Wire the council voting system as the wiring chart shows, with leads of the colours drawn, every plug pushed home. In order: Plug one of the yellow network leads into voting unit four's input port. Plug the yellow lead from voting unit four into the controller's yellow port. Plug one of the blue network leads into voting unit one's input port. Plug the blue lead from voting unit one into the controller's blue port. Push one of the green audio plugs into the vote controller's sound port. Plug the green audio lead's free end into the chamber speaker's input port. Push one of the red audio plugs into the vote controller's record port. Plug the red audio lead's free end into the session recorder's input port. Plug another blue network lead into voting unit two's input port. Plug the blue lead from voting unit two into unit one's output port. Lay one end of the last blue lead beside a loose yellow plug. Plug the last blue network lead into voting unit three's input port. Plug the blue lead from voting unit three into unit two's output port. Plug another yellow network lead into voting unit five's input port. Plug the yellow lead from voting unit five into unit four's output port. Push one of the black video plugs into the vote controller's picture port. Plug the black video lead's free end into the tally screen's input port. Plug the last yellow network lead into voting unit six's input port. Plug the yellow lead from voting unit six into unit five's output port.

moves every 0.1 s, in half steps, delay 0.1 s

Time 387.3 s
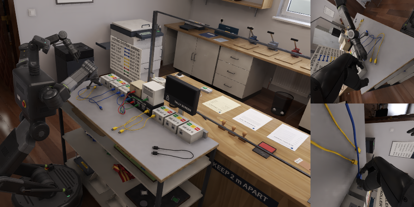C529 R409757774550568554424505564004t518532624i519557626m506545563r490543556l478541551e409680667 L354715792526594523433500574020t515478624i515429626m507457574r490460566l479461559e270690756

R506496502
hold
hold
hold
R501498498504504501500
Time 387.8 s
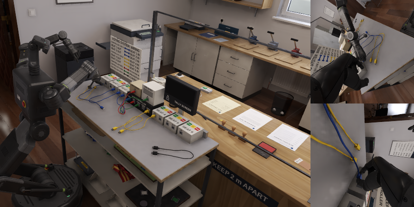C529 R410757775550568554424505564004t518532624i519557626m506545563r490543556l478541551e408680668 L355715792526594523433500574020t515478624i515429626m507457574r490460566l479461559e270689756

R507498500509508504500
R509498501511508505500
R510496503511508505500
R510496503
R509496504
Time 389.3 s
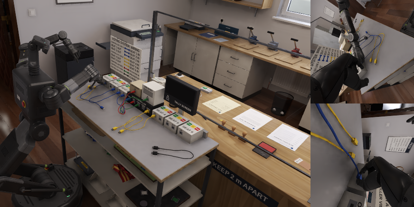C529 R414757778551566556428497569004t518531624i519556625m506545563r490543556l478541551e412686667 L354715792526594523433500574020t515478624i515429626m507457574r490460566l479461559e270689756

R516498502t502532486i504470483
R520498502t502533486
R525498506
R530498507
R534498507
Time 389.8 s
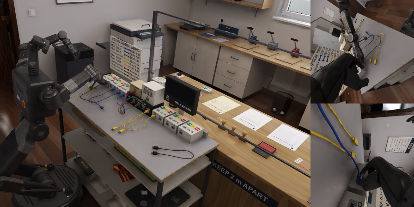C529 R414757778550566556427497568003t518533624i516557625m506545563r490543556l478541551e412687667 L354715791526594523433500574020t515478624i515429626m507457574r490460566l479461559e270689756

R533498509
R532498510504504498500
R526500511
R523500512
R523498512
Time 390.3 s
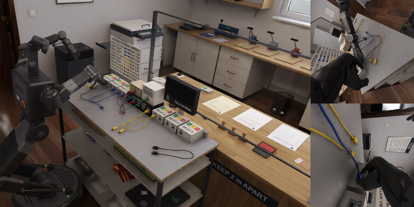C529 R415757779550566556427497568003t520533624i516557625m506545563r490543556l478541551e412688668 L354715791526594523433500574020t515478624i515429626m507457574r490460566l479461559e270689756

hold
hold
hold
R518498506
R513498502
R510498500
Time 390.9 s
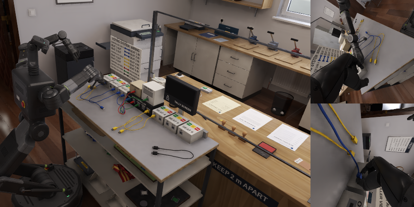C529 R415757779550566556427497569003t520533624i516557625m506545563r490543556l478541551e412688668 L354715791526594523433500574020t515478624i515429626m507457574r490460566l479461559e270690756

R506496499
R501496496
R497496493
hold
hold
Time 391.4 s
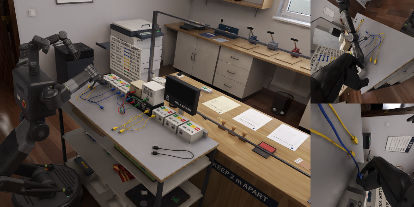C529 R415757778551565556428497569003t519533624i516557625m506545563r490543556l478541551e413687667 L355715792526594523433500574020t515478624i515429626m507457574r490460566l479461559e270689757

hold
hold
hold
R504496498
R508498499
R514498500
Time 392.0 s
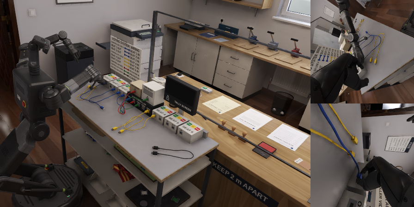C529 R415757778551565556428497569003t519533624i516557625m506545563r490543556l478541551e413687667 L354715792526594523433500574020t515478624i515429626m507457574r490460566l479461559e270689756

R519500501
R525498503
R528498505
R528498505
R527500507
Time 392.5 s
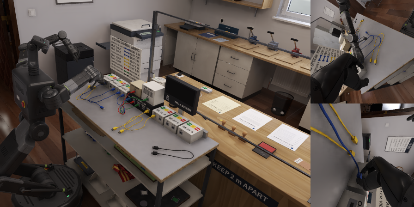C529 R415757779550566557427497568003t520534624i516557625m506545563r490543556l478541551e413688667 L354715791526594523433500574020t515478624i515429626m507457574r490460566l479461559e270689756

R526500509
R522498511
hold
hold
hold
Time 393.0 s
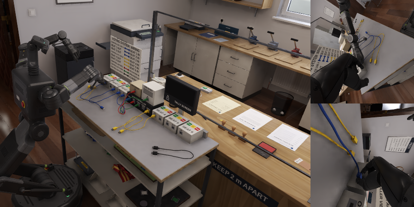C529 R415757779550566556427497568003t520533624i516557625m506545563r490543556l478541551e412688668 L354715791526594523433500574020t515478624i515429626m507457574r490460566l479461559e270689756

Rt499529487i506471485
Rt498525490i505474488
Rt498523491i505476489
Rt497521492i504478490
Rt497519493i504480492
Rt497518493
R520500507t496518494i500481492
Rt498517494e499512502
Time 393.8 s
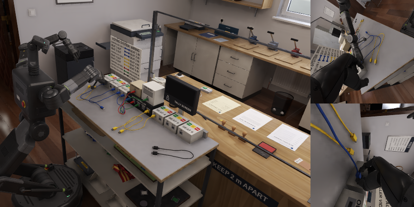C529 R417757780550565556428496569003t518533624i518558626m506545563r490543556l478541551e412688668 L354715792526594523433500574020t515478624i515429626m507457574r490460566l479461559e270689757

hold
Rt501517495i503482493e502510501
Re502510501
Rt501516495e502510501
Ri503483493e503510500
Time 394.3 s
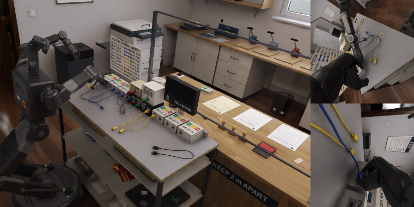C529 R417757780550565556427497569003t518533624i516558626m506545563r490543556l478541551e412689668 L354715791526594523433500574020t515478624i515429626m507457574r490460566l479461559e270689756

Re504512501
Re506512499
Re506514499
Re508516499
Re510518497
Re512520497
Re516522494
Re520526492
Rt502515495e527534490
Re534542487
Re543556481
R512498501e553572477
R508498499t501510497i502489496e563586471
R499498494500500500500t500502499i500497499e568586467
R490496490t500499500i500501500e571580462
Rt499500500i499502500e563576467
R492500484488498499500t498501500i499505501
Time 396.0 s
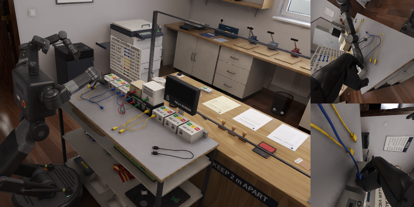C529 R416756781551563559429493570007t521528624i516556625m506545563r490543556l478541551e417694666 L355715791526594523433500574020t515478624i515429626m507457574r490460566l479461559e270689756

R491502481484498501500t498501500i499505501
R487504483485502504500t498497499i499509500m500500502r500499502l500499502e511526495
R489500487490508503500t497497500m500497504r500498506l500499504e500512500
R496496492494508501500t497498500m500499507r500499505l500499503e496508502
R497494493497504500500i500501500m500500504l501499505
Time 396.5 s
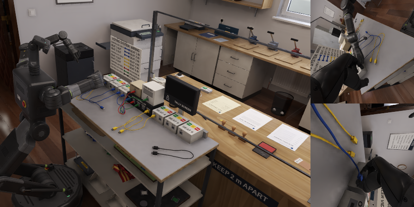C529 R415757778553569550431499573013t517527624i515567625m506543566r490541560l478540554e420699664 L355715792526594523433500574020t515478624i515429626m507457574r490460566l479461559e270689756

Rm500500503r500500502
Rm500500502r500500502l501499504
R500498497m500500502r500500502l500500502
R500498497m500501504r500499504
Rt500504500i500496500r500499503l500500501
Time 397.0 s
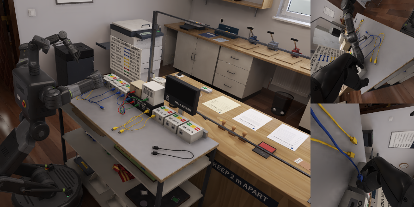C529 R415757778553569549432500573013t516527624i515567625m507543571r490541564l479539559e420699664 L355715792526594523433500574020t515478624i515429626m507457574r490460566l479461559e270689756

hold
Rt500504500i500496500
Rt499504500i500496500
Ri500496500
Rt499504500i500496500
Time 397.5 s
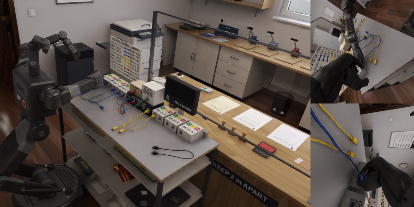C529 R415757778553569549432500573006t515532624i515562625m507543574r490540566l478539560e420700664 L355715792526594523433500574020t515478624i515429626m507457574r490460566l479461559e270689756

Rt500501500i500499500
Rt501507498i501494498m500500499r500500499l501500499
Rt501513496i502488496m500500497r500500497l501500497
Rt502517494i503484494
Rm500500497r500500497l501500497
Rt501517494i502484494m500500497r500500497l501500497
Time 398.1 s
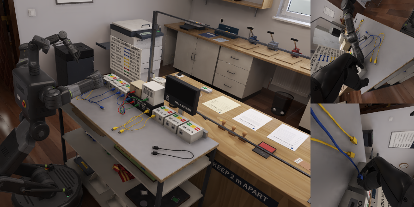C529 R415757778553569549432500573003t516534624i516559625m507544570r490540562l479539556e420700664 L355715792526594523433500574020t515478624i515429626m507457574r490460566l479461559e270689756

Ri502484494m500500497r500500497
Rm500500497r500500497l500500498
hold
Rm500500497r500501497l500500498
hold
R500498497t502522492i504479491m500500497l500501499
R504500498t504531486i506470485m500501498r499501499l500501499
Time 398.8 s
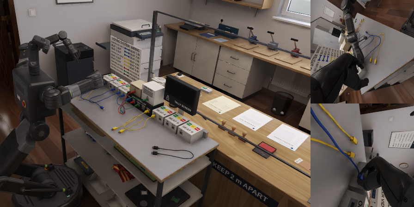C529 R415757778553569549432500573003t515534624i516559625m507544565r490540557l479539553e420700664 L355715792526594523433500574020t515478624i515429626m507457574r490460566l479461559e270689756

R510502500t504532485l500501499e498516503
R512502501i506470484m500501499r500502499l500501499e499522502
R516504502l500501499e499524502
R521504505e496522502
R524502505e498520503
